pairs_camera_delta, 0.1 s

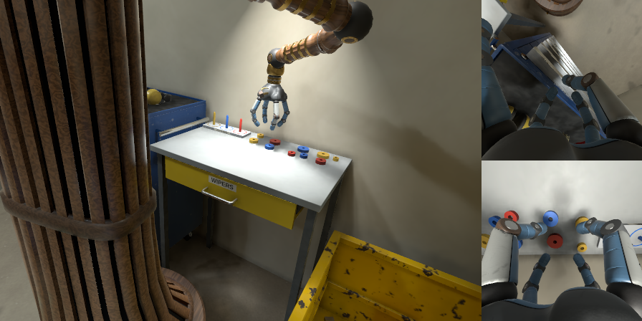R 129 -173 1319, -8 91 41, -22 -42 88, 84, tips 0 -52 179, 52 0 179, 0 51 179, -51 0 179. L -579 -273 1239, -8 91 41, -42 34 -84, 20, tips 0 14 179, 140 0 161, 0 -26 179, -45 0 179. Base. Camera 1342, 8 -91 -41

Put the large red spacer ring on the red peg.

R: position x=+12 y=+10 z=+7 rotation rx=+0.1 ry=+0.1 rz=-0.1 grip=+1 thumb thumb_x=+0 thumb_y=+0 thumb_z=+0 index index_x=+0 index_y=+0 index_z=+0 middle middle_x=+0 middle_y=+0 middle_z=+0 ring ring_x=+0 ring_y=+0 ring_z=+0 | L: position x=+0 y=+0 z=+0 thumb thumb_x=+0 thumb_y=+0 thumb_z=+0 index index_x=+0 index_y=+0 index_z=+0 middle middle_x=+0 middle_y=+0 middle_z=+0 ring ring_x=+0 ring_y=+0 ring_z=+1 | base forward=+0 left=+0 turn_left=+0.0
